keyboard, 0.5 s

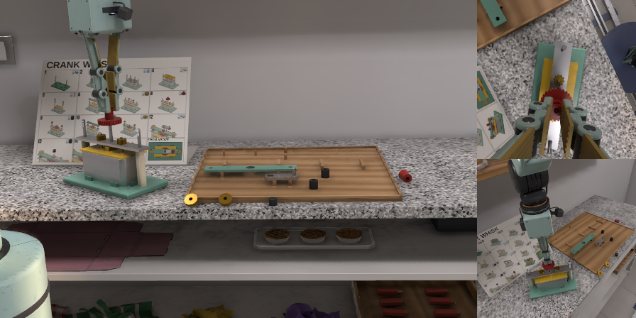R -313 288 1552, 0 100 0, -63 0 -78, 13. Base. Camera 492, -1 27 96, 100 3 0

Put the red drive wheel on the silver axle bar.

> f16 x13
